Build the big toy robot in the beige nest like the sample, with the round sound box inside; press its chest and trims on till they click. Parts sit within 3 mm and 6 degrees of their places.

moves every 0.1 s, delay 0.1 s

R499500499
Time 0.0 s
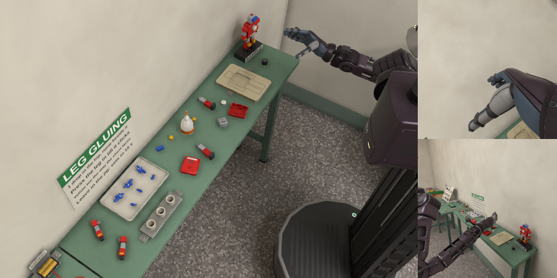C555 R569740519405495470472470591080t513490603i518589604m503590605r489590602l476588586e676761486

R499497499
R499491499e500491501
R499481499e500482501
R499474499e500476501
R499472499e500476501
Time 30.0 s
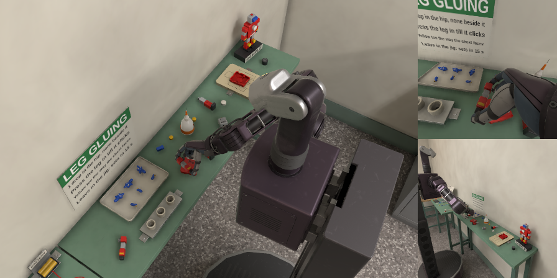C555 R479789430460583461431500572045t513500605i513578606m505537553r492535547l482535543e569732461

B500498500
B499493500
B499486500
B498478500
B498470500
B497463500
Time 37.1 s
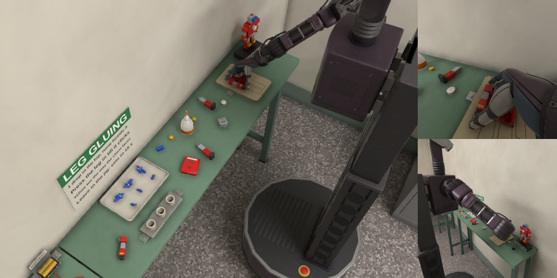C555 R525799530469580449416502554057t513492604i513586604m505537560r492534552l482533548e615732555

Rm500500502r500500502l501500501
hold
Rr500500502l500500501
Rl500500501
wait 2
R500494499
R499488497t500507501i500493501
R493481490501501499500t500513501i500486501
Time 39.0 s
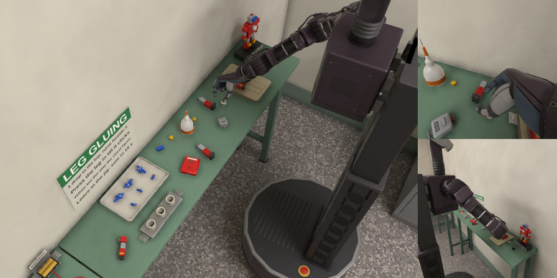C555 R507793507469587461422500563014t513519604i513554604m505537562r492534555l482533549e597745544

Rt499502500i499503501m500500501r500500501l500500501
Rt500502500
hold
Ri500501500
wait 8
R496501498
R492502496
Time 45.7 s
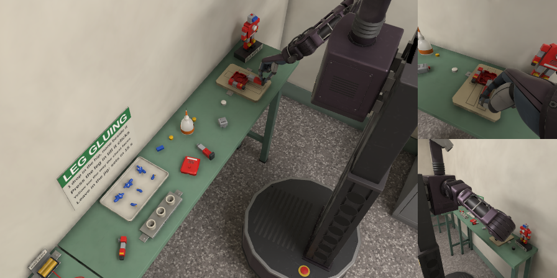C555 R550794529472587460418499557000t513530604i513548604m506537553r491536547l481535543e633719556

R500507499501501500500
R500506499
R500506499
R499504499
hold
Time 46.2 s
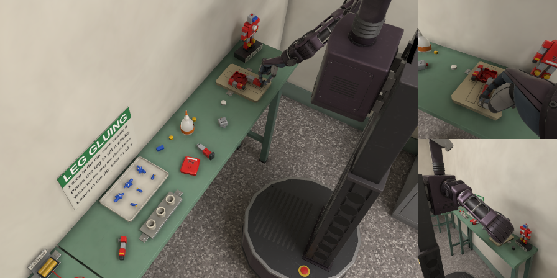C555 R550797529471588461418498557000t512530604i514548604m506537553r491536547l481535543e633722555

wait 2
Rt501506498i501495498
Rt500501500i500499500
Rt500498500i500502500
Rt500497500i499503500
hold
Ri500502500
hold
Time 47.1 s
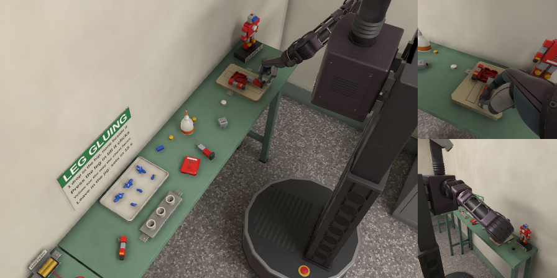C555 R550797529471588461418498557005t512526604i514550604m506537553r491536547l481535543e633722555

Ri500502501
hold
Ri499502501
hold
Ri499502500
hold
R499501500502500503500i500503500
R500501499504500506500
R500501498506500508500
R500501498506500508500e506507494
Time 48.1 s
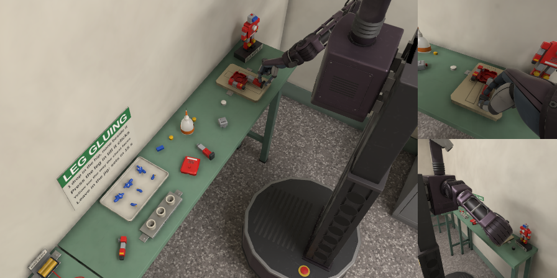C555 R550797529465587465419490557006t512526604i513552604m506537553r491536547l481535543e635724553

R500500499504500505500
R499500499
Rt500499500i499499501m500500501r500500501l500500501
Rt500504500i499500501m500499510r500498508l501498507
Ri500499501
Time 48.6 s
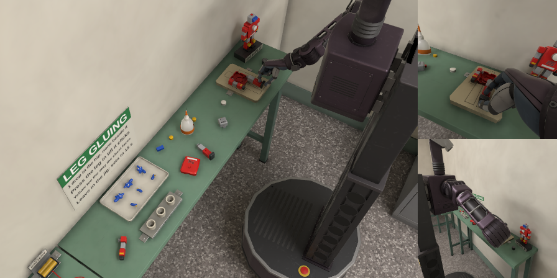C555 R550797529461587468419485557005t512526604i513552605m506537555r492535549l482534545e636724553

Ri500497500
Rt500499500i500496500
Ri500495500
hold
Ri501495500
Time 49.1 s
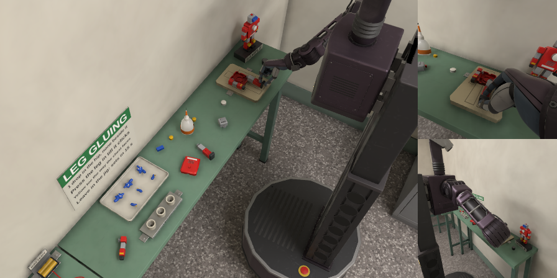C555 R550797529461587468419485557003t512527604i513548605m506536563r491534555l482533550e636724553

Rt500501500i500498500
Rt501506499i501495498m500500499
Rt501511497i501491496m500500497r500500498l500500498
Rt501512496i502489495
Rm500500497r500500498l501500498
Rt501509498i502491497m500500497r500500498l501501498
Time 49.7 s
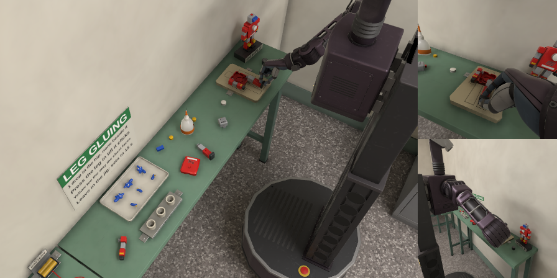C555 R550797529461587468419485557000t512529604i514546605m506536560r492534553l482533548e636724553

Rt501505499i501494499r500500498
Rt500504499i500496499m500500497r500500498l500500498
Rt500506498i500494498r500500498l500500498
R499499499t501508498i501492497m500500498r500500498
R500496499t501509497i501491496m500500498r500500498l500501498
R499492499499500499500t501508498i501492497r500501498
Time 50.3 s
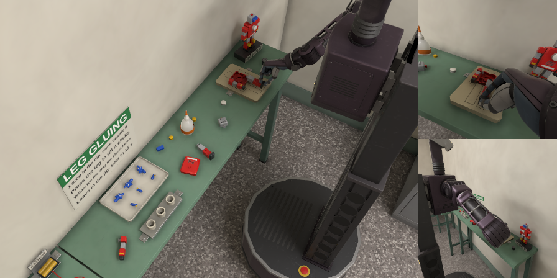C555 R550797529461587468419485557001t512528604i514546605m506537555r492534550l482534545e636724553

R499489500498500497500t501505499i501495499m500501499
R499489500496501494500m500501500r500501500
R499493500494501492500i501495498m500500501l500500501
R499497500494501492500r500500501
R499499500495500493500
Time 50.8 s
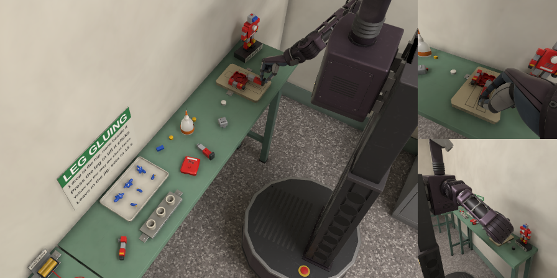C555 R550793529468587463419495558001t512528605i514547606m506537555r492535549l482534544e634719556

hold
R500499500499500498500
hold
hold
R499500499
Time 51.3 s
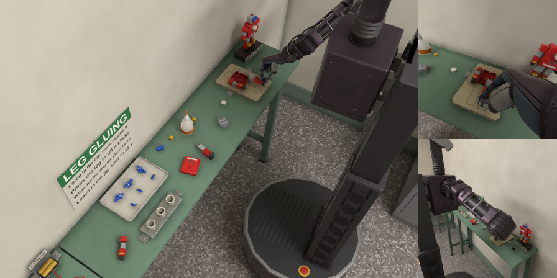C555 R550793529473588460419501558001t512528605i514547605m506537555r492535549l482534545e633718557

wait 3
R500501499500501500500
R500502499500502500500
R500504499
R499505500
R499506500
R499506499
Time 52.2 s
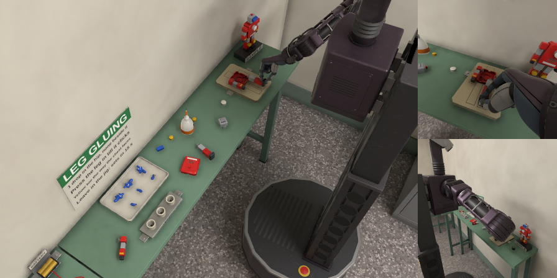C555 R550794529472588461420501560001t512528605i514547605m506537555r492535549l482534545e633720556

R500506499
R500506499500501500500
hold
R499502499
hold
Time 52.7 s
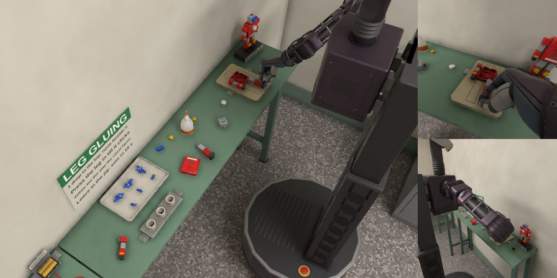C555 R550797529472587461420501560001t512528605i514547605m506537555r492535549l482534545e633722555

hold
Ri500496499m500500501
Rt500503499i500498499
Rt500499500i501500500m500500499
Rt500497500i500502500m500500499
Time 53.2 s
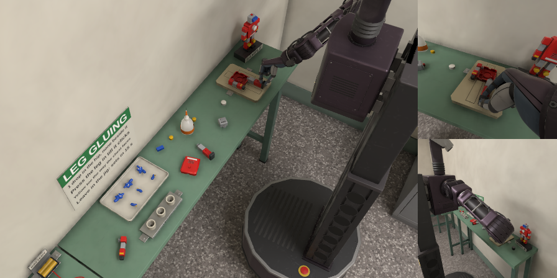C555 R550797529471587461420501560002t512528604i513547605m506537556r492535549l482534545e633722555

Rt500495500i499504500
Ri499505500
Rt500498500i499505500m500500502r500500501l500500501
Ri500504500
Ri500503500
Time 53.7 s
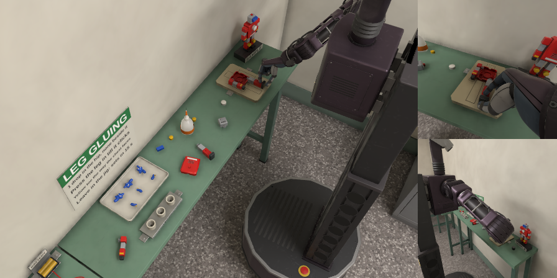C555 R550797529471587461420501560009t512523605i513552605m506537556r492535550l482534545e633722555

hold
hold
R500499499i499500500
R500494499i500499500
R498489497501499500500t501494500i500506500m500500501r500500501l500500501
R492486492503495499500t500488500i500513500m500500502r500499503l501499502
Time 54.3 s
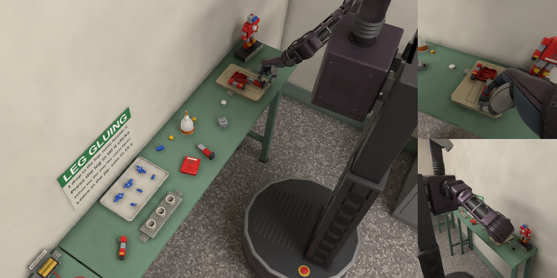C555 R550796529472587461420501560010t512523605i513554605m506537557r492535550l482534546e633720556

R487487484506491496500r500498503l501499502
R481489477509487495500t500493500m499500504r500499503l501499502
R478492473511484494500l500499502
R477495471512483494500i500501500
R477496470512483494500m500500501r500500501
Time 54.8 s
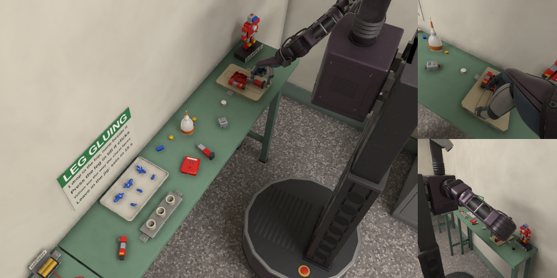C555 R543791520484594468410500545028t512511605i513567605m505537561r492534554l482533549e623725557

R477497470512483495500l500500501e463518497
R477498471512483497500e461517495
R477499471513484498500
R477500470513484498500
R478501470513483498500
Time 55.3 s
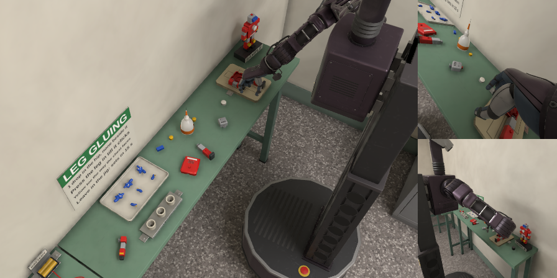C555 R533790507497599487402499518028t512511605i513567605m505537562r492534555l482533550e605735553

R478502470513483499500
R478503471513483500500
R478504470513484501500
R478505470513484501500e462508482
R479506471513484502500e464506481
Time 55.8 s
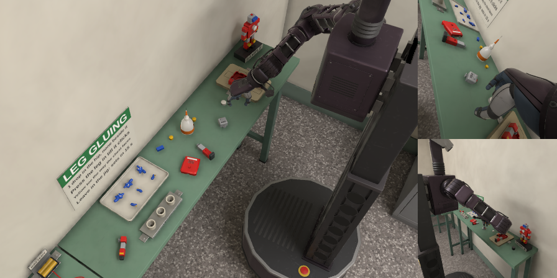C555 R522791493499600508401499490028t512511605i513567605m505537562r492534555l482533550e586741545

R482507474512485503500e470505482
R485509477510487503500
R489508483507491502500
R493507489504494501500
R496504494
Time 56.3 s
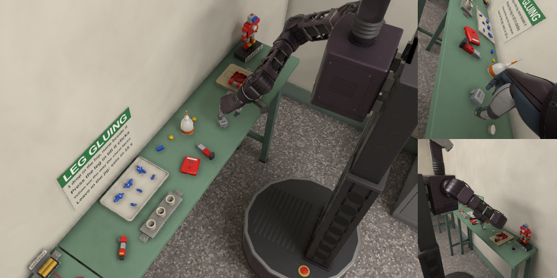C555 R514795483492597524405500469028t512511605i513567605m505537562r492534555l482533550e575744538

hold
hold
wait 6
R501500498
hold
hold
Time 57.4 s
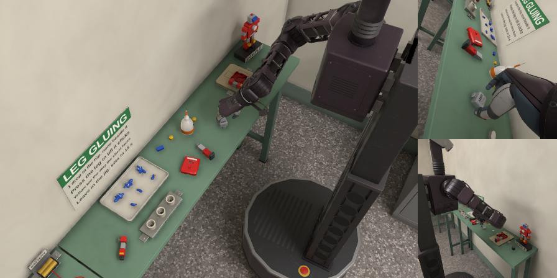C555 R514796482491597525405499468028t512511605i513567605m505537562r492534555l482533550e575744537

hold
hold
Re510510496
Re519519490
Re525525484
Re525525482
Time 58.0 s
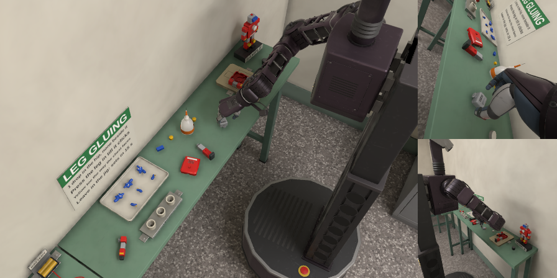C555 R514796482491597524405500468028t512511605i513567605m505537562r492534555l482533550e580750534

Re525525479
R500500500501500501500e524524477
Re518517481
hold
hold
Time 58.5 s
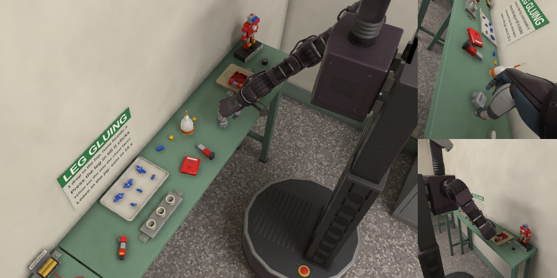C555 R514796482491596525405499468028t512511605i513567605m505537562r492534555l482533550e590759525

hold
hold
R497501501
R494503503500500499500
R491509506
R490514507
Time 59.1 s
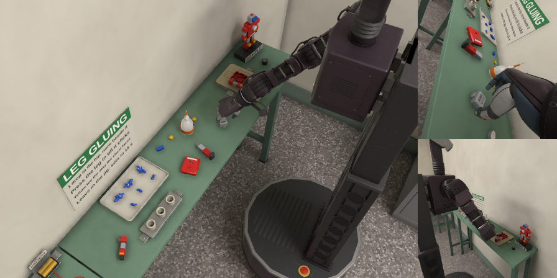C555 R513796483491597525405500468028t512511605i513567605m505537562r492534555l482533550e589758525

R492516505
R497515501t500501500i500499500
R500512499t500506500i500495500l500500499
R500508499t500501500i500499500l501500500
Rt500505500i500495500
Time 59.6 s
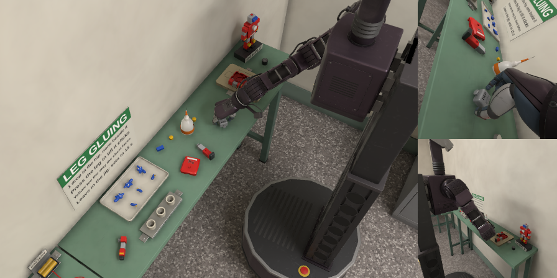C555 R510803485492596525405500468024t512514605i513565605m505537562r492534555l482533550e589759524

R500501499t500499500i500501500
hold
Rt500505500i500495500
Rt500505500i500495500
Rt500506500i500495500
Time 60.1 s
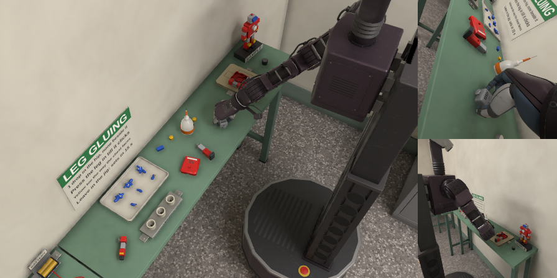C555 R510804485491597525405500468019t513517605i513561605m505537562r492534555l483533550e589759524

Rt500505500i500495500
Rt500505500i500495500
Rt500503499i500497499
Rt501507498i501493498m500500499r500500499l500501499
Rt501512497i501488497m500500497r500500497l500500498
Rt501512497
Rt501512497m500500497l500500498
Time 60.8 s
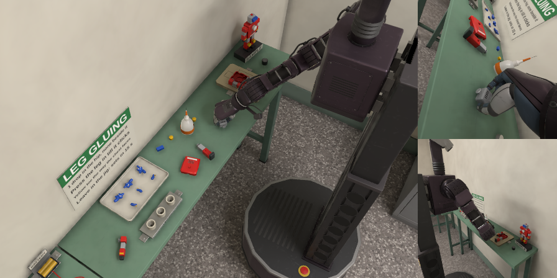C555 R510804485491597525405500468014t513520604i513558605m505537560r492534553l482533549e589759524

Ri502488497m500500497r500500498l501500498
Rr500500498
Rm500500497r500500498l500500498
hold
R500496499m500500498r500500498l500500498
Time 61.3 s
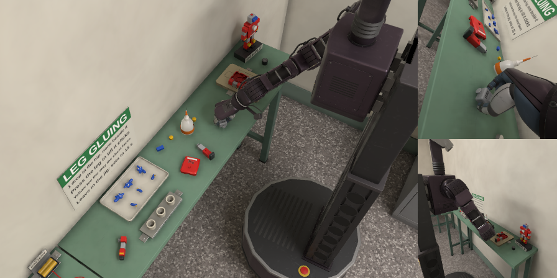C555 R510804485491597525405500468014t513521604i513558605m505537556r492533551l483533546e589759524

R500491499m500500498r500500498l500501498
R501482498
R503475496
R507471494m500501499r499501499l500501499
R509472493500500499500
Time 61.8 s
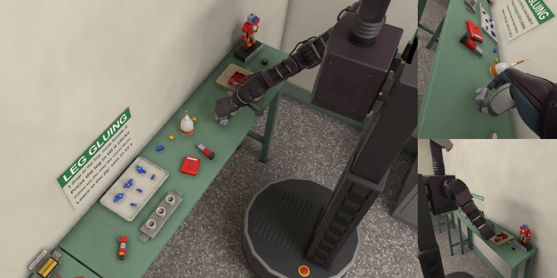C555 R511796484491597525405500468014t513521604i513558605m505537554r492533548l482534544e588758526

R508479494
R506487495
R503494497500500500500r500501499
R501498498
hold
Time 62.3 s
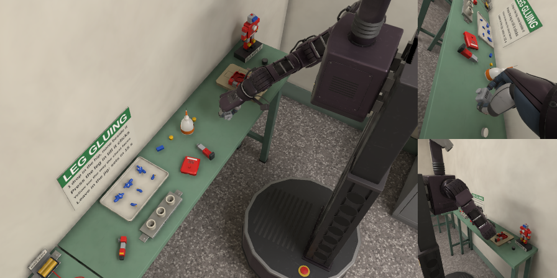C555 R514789483492597524405500468015t513521604i513558605m505538553r491535547l482535543e588758526

hold
R500495499
R500489501500499500500
R501485513500495500500
R502486529501491499500
R502490545501486498500
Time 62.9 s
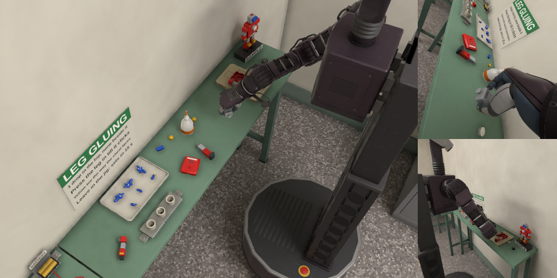C555 R515785485491597524407500464015t513521604i513558605m505538553r491535547l482535543e588754532

R503494555501482497500
R504498559501481497500
R504501559502481498500
R504505558502481498500
R504509559502480498500
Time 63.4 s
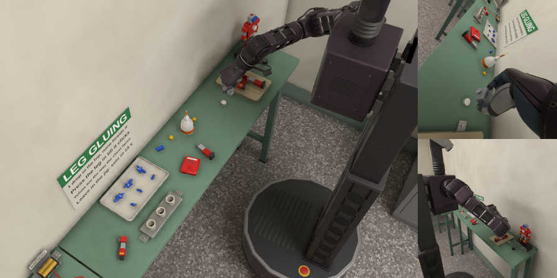C555 R516783512488596524422505438015t513521604i513558605m505538553r491535547l482535543e597737552

R504513558501481498500
R504516557501482499500
R504520548502485500500
R503523538502487500500
R502520523502491499500
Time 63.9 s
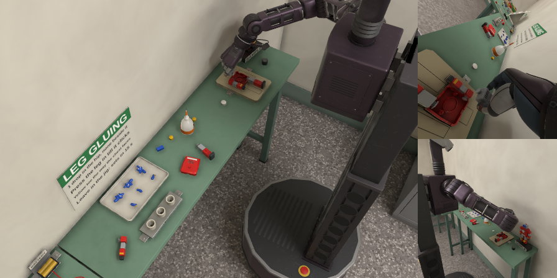C555 R518791539483596522443508419015t513521604i513558605m505538553r491535547l482535543e600729556

R501514512501495499500
R501508504
hold
hold
hold
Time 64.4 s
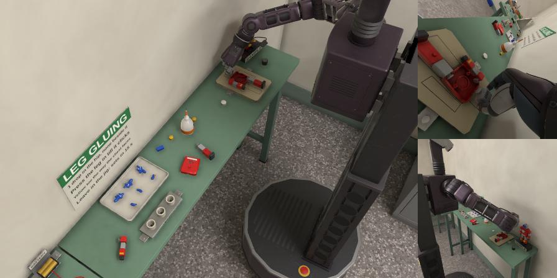C555 R518796544483596522448510415015t513521604i513558605m505538553r491535547l482535543e599730556

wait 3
R500500499
R500501499499501500500
R500503499
R500505499
R500506499
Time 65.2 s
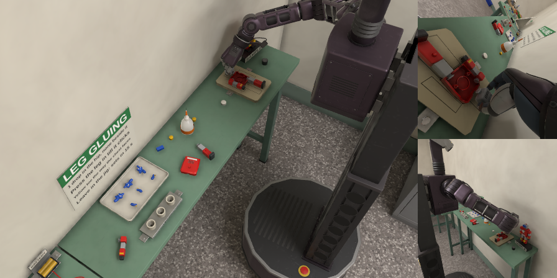C555 R518797544483596521447509416015t513521604i513558605m505538553r491535547l482535543e599731555

R501506499
R501505498499500500500
R500505499
R500504499
hold
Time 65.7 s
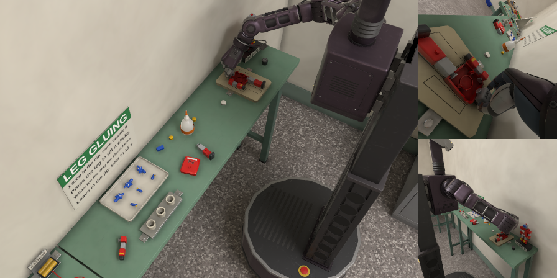C555 R518800544483596520447508415015t513521604i513558605m505538553r491535547l482535543e598732554

hold
R500499499t500511497r500501500
Rt500505499i501494499
Rt500499500i500501500r500499500
Rt500498500i500503500r500499500
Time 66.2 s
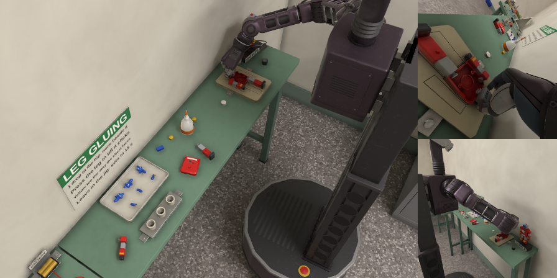C555 R518800544483596520447508415016t512520604i513559605m505538553r492535547l482535543e598732554

Rt501496500i500504500
Rt500495500i500505500m500499503r500500502l500500501
Ri500503500m500500505r500499503l500499503
Rm500500505r500499506l501498504
Rm500500505l501499504
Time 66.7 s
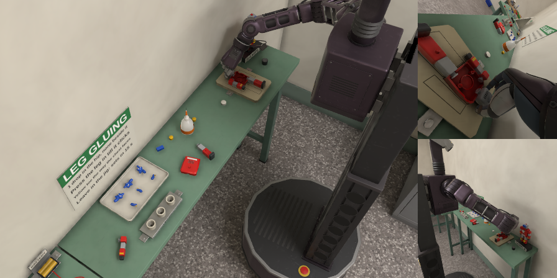C555 R518800544483596520447508415024t512514604i513564605m505537557r492534550l482533545e598732554

Rm500499504l500500503
Rm500499504r500500502l500500503
Rr500500502l500500501
Rl500500501
Rl500500501
R500499499
R500495499
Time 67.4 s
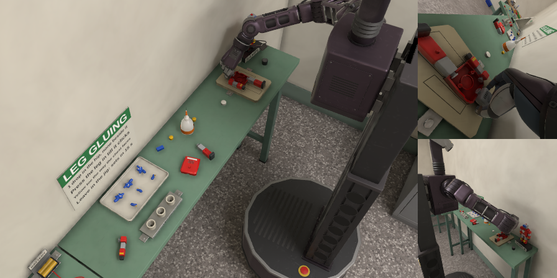C555 R518800544483596520447508415023t512514604i513564605m505536562r492533555l482533550e598732554

R500489498t500501500i500499500
R500481496501502501500t500505500i500495500m500500499
R500477492501504501500t500504500i500496500m500501500
R500480484501509502500t500505499i500496499m500500499
R501486476501513503500t501500500i500499500m500500501e510494504
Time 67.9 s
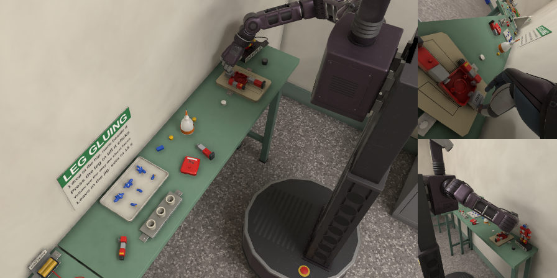C555 R518792542483596522442508419017t512518604i513560605m505537562r492533555l482533550e601729556

R501491470501517504500t500499500
R501493467501518504500t500499501i500501501
R501495466502518504500
R500496469502517504500
R499497473502516504500
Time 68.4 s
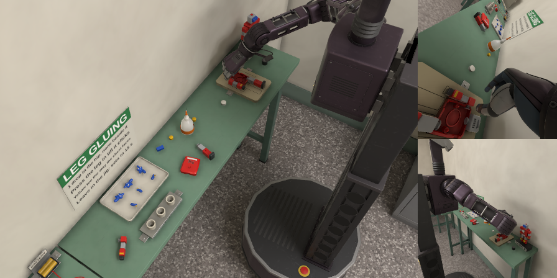C555 R519789527484594530421506438018t513518605i513561606m505536563r492533555l482533550e604734554

R499497478502513503500
R500498485502509502500
R500499490501506501500
hold
hold
